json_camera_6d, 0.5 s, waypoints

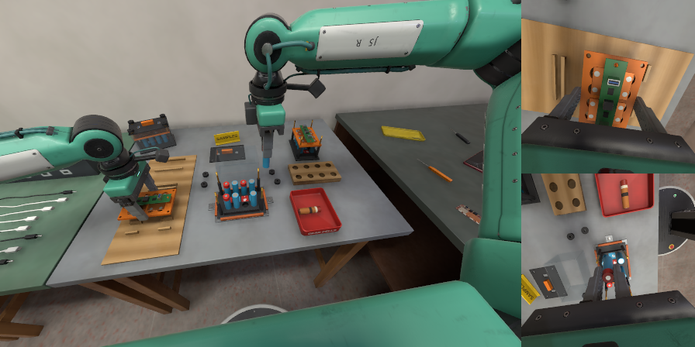R 14 -58 422, 0 71 70, 14 70 -70, 17. L -314 78 484, 0 71 71, 15 70 -70, 85. Base. Head -8 45. Camera 456, 0 -71 -71
{"right": {"position": [0.014, -0.058, 0.422], "rotation": [0.990, -0.102, 0.096, 0.140, 0.697, -0.704], "gripper": 0.017}, "left": {"position": [-0.314, 0.078, 0.484], "rotation": [0.989, -0.100, 0.106, 0.146, 0.701, -0.698], "gripper": 0.085}, "base": [0.000, 0.000, 0.000], "head": [-0.144, 0.779]}

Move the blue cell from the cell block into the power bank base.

{"right": {"position": [-0.043, -0.038, 0.389], "rotation": [0.990, -0.100, 0.098, 0.140, 0.696, -0.704], "gripper": 0.010}, "left": {"position": [-0.314, 0.078, 0.484], "rotation": [0.989, -0.101, 0.105, 0.146, 0.702, -0.697], "gripper": 0.076}, "base": [0.000, 0.000, 0.000], "head": [-0.142, 0.779]}
